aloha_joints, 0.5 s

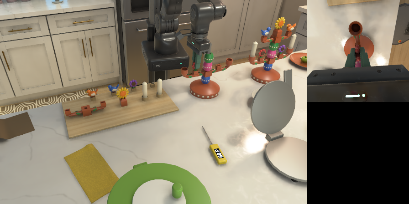R joints -8 35 74 0 71 -93, 596 10 1063, 0 1 -100, -98 -19 0, 11. Torso joints 488. Base. Camera 1571 -359 1613, -79 15 -59, 18 98 0
[-0.138, 0.609, 1.284, 0.005, 1.245, -1.631, 0.10, 0.488, 0.000, 0.000, 0.000]

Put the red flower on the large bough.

[-0.139, 0.611, 1.283, 0.005, 1.246, -1.629, 0.27, 0.488, 0.000, 0.000, 0.000]
